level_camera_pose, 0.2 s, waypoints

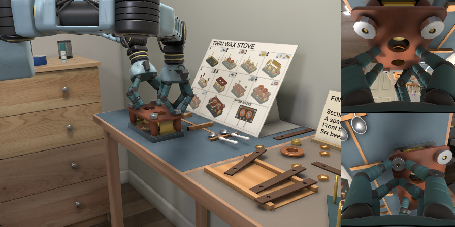R 6 273 1039, -1 100 -1, -94 -1 -35, 18, tips 19 -16 130, 19 18 131, -19 6 127, -19 -5 127. L -72 268 1090, 23 88 -41, 88 0 48, 60, tips 19 38 131, 19 -39 131, -19 -38 131, -19 38 131. Base. Camera 1179, -1 27 96, 100 3 0
R502568510499600499406499465018t500500500i500500500m500500500r500500500 L482567522523588459588500548060t500500500i500500500m500500500r500500500 B500500500

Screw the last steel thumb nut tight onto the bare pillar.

R506569509500600500423500564004t500515494i500475489m500488494r500511493 L482570523523588458587500549065t502504500i500499502 B500501500
